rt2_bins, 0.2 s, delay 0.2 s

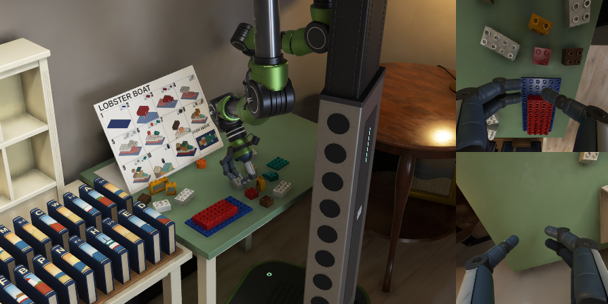R 309 -365 876, 0 0 -100, 54 84 0, 42, tips 0 -30 146, 12 29 147, -12 29 147. L 177 105 808, 0 1 -100, -92 40 0, 26, tips 0 22 130, 12 -21 130, -12 -21 131. Base. Camera -534 1718 1967, 36 -78 -51, -91 -42 1

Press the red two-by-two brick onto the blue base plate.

0 128 128 128 128 128 128 170 128 128 128 128 128 128 128 128 128 126 125 121 128 127 127 202 128 128 128 128 128 128 128 128 128 128 128 128
